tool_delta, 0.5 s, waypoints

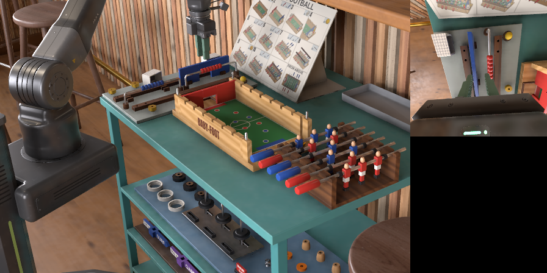R -59 792 2110, 1 100 0, 52 -1 -86, 28. Base. Camera 897, -3 46 89, 100 7 0

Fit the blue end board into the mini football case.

R507488511501500500500 B500500500
